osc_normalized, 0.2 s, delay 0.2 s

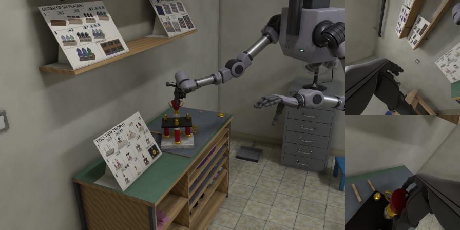R 621 -376 282, 12 -4 -99, -33 -94 0, 40, tips 15 9 118, 24 83 119, 5 45 63, -12 43 55, -28 41 51. L 420 286 427, 76 4 -65, -65 20 -73, 96, tips 15 12 123, 26 -105 124, 5 -106 125, -16 -106 122, -40 -102 103. Base. Camera 1173 1404 975, -26 -89 -38, -95 30 -4

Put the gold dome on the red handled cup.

[0.000, 0.000, 0.062, 0.000, 0.000, 0.000, 0.15, 0.000, 0.000, 0.000, 0.000, 0.000, 0.000, 0.000, 0.004, 0.016, 0.000, -0.002, 0.009, 0.007, -0.008, 0.021, 0.000, 0.000, 0.000, 0.000, 0.000, 0.000, -1.00, 0.000, 0.000, 0.000, 0.000, 0.000, 0.000, 0.000, 0.000, 0.000, 0.000, 0.000, 0.000, 0.000, 0.000, 0.000, 0.000, 0.000, 0.000]
